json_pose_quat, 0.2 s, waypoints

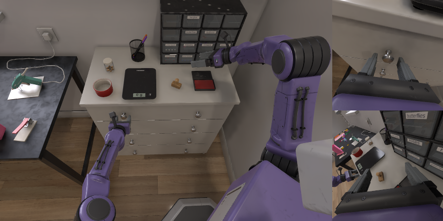R 553 -492 297, 84 25 -49, 19 -96 -19, 94. L 702 -105 50, 61 -61 -52, -71 -71 0, 56. Camera 217 124 854, 37 -43 -82, -74 -68 3
{"right": {"position": [0.553, -0.492, 0.297], "rotation": [0.128, -0.861, -0.034, -0.491], "gripper": 0.094}, "left": {"position": [0.702, -0.105, 0.050], "rotation": [0.188, 0.805, -0.332, 0.455], "gripper": 0.056}}

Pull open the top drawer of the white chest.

{"right": {"rotation": [0.129, -0.860, -0.036, -0.492]}, "left": {"position": [0.713, -0.117, 0.040], "rotation": [0.192, 0.803, -0.333, 0.455]}}
